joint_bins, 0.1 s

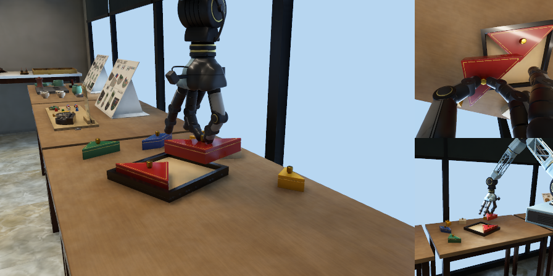R joints 24 44 19 104 -23 35 -76, 711 -117 143, 1 -1 -100, 10 99 -1, 8, tips 0 -18 175, 30 101 174, 0 14 178, -30 101 174. Torso joints 617. Camera 121 -668 346, 71 65 -26, 68 -74 0

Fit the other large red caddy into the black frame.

126 128 134 130 123 127 117 0 128 128 128 128 128 128 128 128 128 128 128 128 128
